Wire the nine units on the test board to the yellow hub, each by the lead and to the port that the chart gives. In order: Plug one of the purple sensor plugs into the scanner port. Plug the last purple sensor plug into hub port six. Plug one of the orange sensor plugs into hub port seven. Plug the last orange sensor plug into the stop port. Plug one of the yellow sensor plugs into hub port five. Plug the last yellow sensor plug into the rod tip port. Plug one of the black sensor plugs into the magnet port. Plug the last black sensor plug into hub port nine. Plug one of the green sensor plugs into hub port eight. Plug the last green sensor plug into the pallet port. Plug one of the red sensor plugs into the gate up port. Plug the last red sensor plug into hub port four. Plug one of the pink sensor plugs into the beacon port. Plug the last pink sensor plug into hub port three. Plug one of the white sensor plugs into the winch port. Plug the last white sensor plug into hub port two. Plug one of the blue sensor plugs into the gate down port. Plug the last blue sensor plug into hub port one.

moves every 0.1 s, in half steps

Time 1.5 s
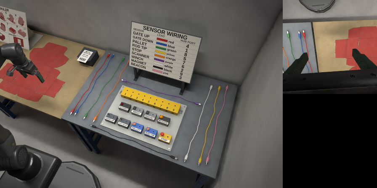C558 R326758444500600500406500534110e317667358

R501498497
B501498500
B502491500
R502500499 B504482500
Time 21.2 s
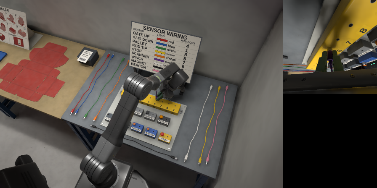C558 R504812438442581493512501401013e482710392

R499496498
hold
R499494498
hold
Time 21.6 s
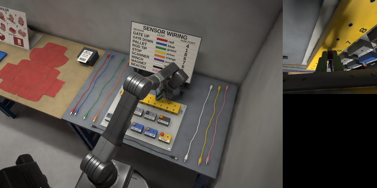C558 R504812438443582493512500401013e481709391

hold
R499498498
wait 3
R499498498500500500510
hold
hold
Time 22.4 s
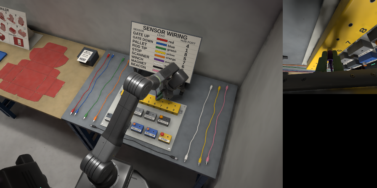C558 R504812438443582493512501401017e481709391

hold
hold
hold
R503488501
R518462504
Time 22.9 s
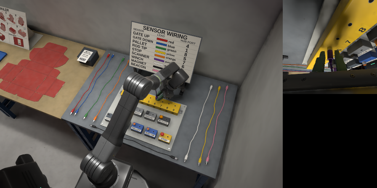C558 R505810439443582493512500401023e481709391

R535434513
R544408526499498498500
R535398542497498490500
R507402562497498474500
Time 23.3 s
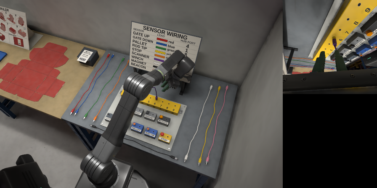C558 R513791446447584492513498401023e482708390

R471416576496496456503
R436438579499492441500
R415460573503488435504
R399478565509484438500
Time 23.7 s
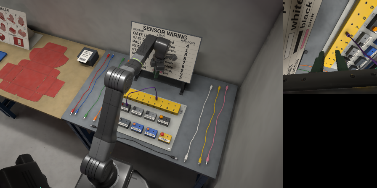C558 R500780462487599490517493402027e462698392

R393490562513482445500
R389500559516480450500
R386506559519478455503
R386512559519476460500
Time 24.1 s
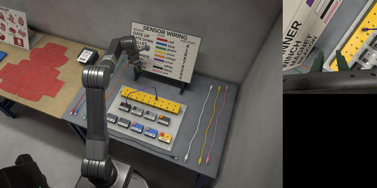C558 R476780475522597503530496405030e439690391

R388516562519474464500
R391524567520470466500
R398532572523468467500
R408540581524464469500
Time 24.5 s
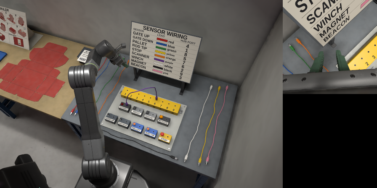C558 R453786490543587524550499413030e423692394

R426548594524460473503
R454560603523454476500
R484566607522454478500
R512570608520458482500
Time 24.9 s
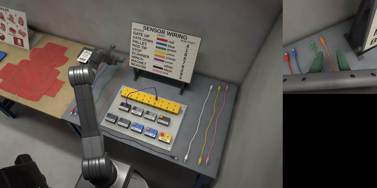C558 R444797509546575548572500431033e418704404

R531572602516466487500
R543570590510476492500
R545562573507484496500
R540548551
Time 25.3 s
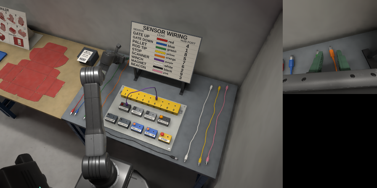C558 R451813530540567562584500446033e423722416

R530534529
R517514511
hold
hold
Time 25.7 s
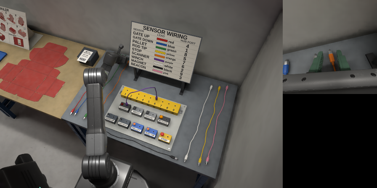C558 R453816533540567563584500446033e425728419

hold
hold
hold
R505498497
hold
